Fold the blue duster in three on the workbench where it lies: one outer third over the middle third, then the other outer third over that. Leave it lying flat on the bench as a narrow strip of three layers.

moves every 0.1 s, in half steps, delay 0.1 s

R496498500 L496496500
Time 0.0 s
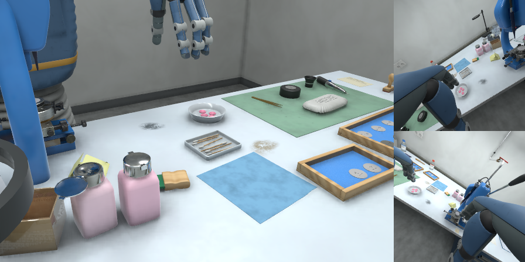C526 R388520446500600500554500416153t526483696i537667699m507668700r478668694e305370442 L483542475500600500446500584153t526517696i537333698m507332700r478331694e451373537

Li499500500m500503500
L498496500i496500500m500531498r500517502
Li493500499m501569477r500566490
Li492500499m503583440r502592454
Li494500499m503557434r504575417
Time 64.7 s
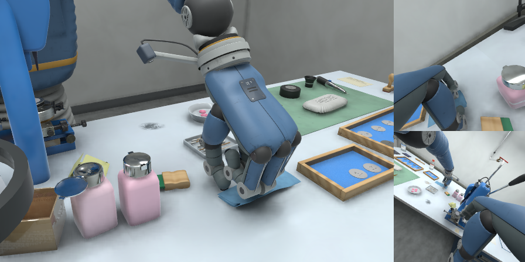C526 R388520446500600500554500416153t526483696i537667699m507668700r478668694e305369443 L519583360497600505438495578000t530458676i536439609m510435603r482440595e453470472

Li500499499
L494494503i501499499
L494492501i501499499
L494492499i500499499
L494494501i500498499
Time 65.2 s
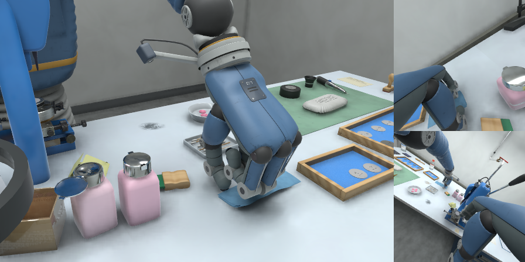C526 R388520446500600500554500416153t526483696i537667699m507668700r478668694e305369443 L519583360498600505438495578000t530458676i537438607m510435603r482440595e453471472

L494494503i500498499
Li500499499
Li500499498
Li500499498
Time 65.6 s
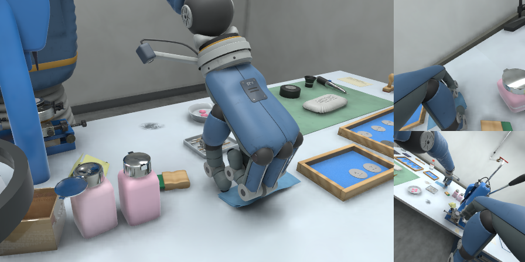C526 R388520446500600500554500416153t526483696i537667699m507668700r478668694e305369443 L519583359498600505438495578000t530458676i537435605m510435603r482440595e453474472

hold
Li500498499
Li500498499
L493494509
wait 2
L493492509
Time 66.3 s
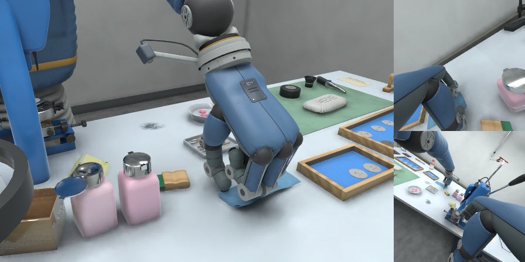C526 R388520446500600500554500416153t526483696i537667699m507668700r478668694e305369443 L519583359497600505438495578000t530458676i537433603m510435603r482440595e453473472

hold
hold
hold
L494486503496500498500
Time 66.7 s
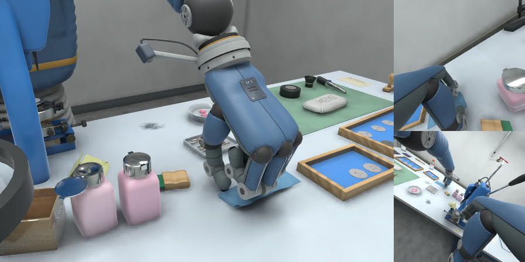C526 R388520446500600500554500416153t526483696i537667699m507668700r478668694e305369443 L519583359498600505438495578000t530458676i537433603m510435603r482440595e453472472

L496476498491500495500
L502464484485500490500
L510462469480500486500
L517470458478500484500
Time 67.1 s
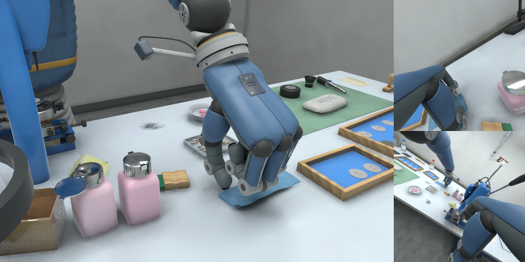C526 R388520446500600500554500416153t526483696i537667699m507668700r478668694e305369443 L519580357500600500438500579000t530458676i537433603m510435603r482440595e452465472

L521482457480500486500
L514498466487500489500
L506510481
L499516492
